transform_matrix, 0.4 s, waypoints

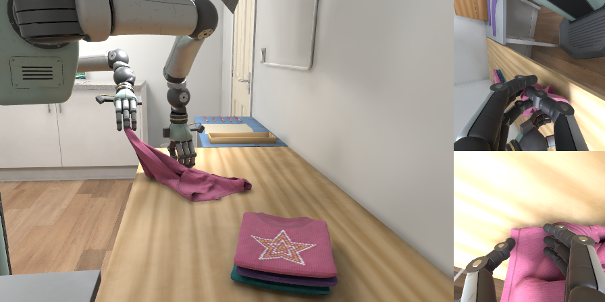R 470 75 26, 0 0 -100, 9 -100 0, 47, tips 0 -33 145, 23 32 146, 0 32 146, -23 31 146. L 309 128 162, -22 -75 -62, 17 59 -79, 0, tips 0 4 142, 23 4 143, 0 -14 149, -23 4 143. Base. Camera -21 -988 398, 52 81 -27, 84 -54 3
right matrix: 0.996 0.087 0.002 0.470 0.087 -0.996 -0.001 0.075 0.002 0.001 -1.000 0.026; gripper: 0.047; thumb: 0.000 -0.033 0.145; index: 0.023 0.032 0.146; middle: 0.000 0.032 0.146; ring: -0.023 0.031 0.146
left matrix: -0.959 0.174 -0.225 0.309 0.284 0.595 -0.752 0.128 0.003 -0.785 -0.619 0.162; gripper: 0.000; thumb: 0.000 0.004 0.142; index: 0.023 0.004 0.143; middle: 0.000 -0.014 0.149; ring: -0.023 0.004 0.143
base: 0.000 0.000 0.000

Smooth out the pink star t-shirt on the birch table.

right matrix: 0.996 0.087 0.001 0.470 0.087 -0.996 -0.001 0.075 0.001 0.001 -1.000 0.022; gripper: 0.048; thumb: 0.000 -0.034 0.145
left matrix: -0.959 0.174 -0.225 0.309 0.284 0.596 -0.751 0.129 0.003 -0.784 -0.621 0.162; thumb: 0.000 -0.009 0.136; index: 0.023 0.003 0.143; middle: 0.000 0.004 0.142; ring: -0.023 0.003 0.143
base: 0.000 0.000 -0.001
